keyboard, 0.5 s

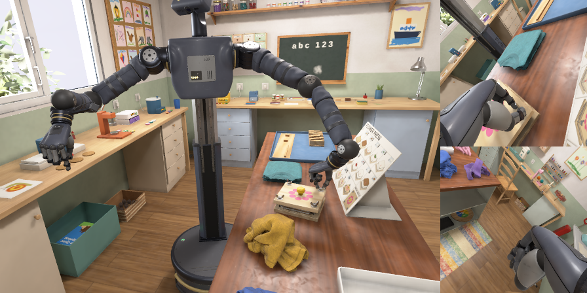R -502 334 805, -1 100 0, 6 0 -100, 0, tips 21 44 80, 17 48 125, 6 43 74, -10 40 66, -22 39 60. L 385 556 1010, 0 100 0, 63 0 -78, 0, tips 28 -37 123, 16 -59 125, 7 -45 66, -10 -42 59, -21 -41 53. Base. Camera 629, -2 34 94, 100 5 0

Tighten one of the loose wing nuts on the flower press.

L> d2 w1 q9
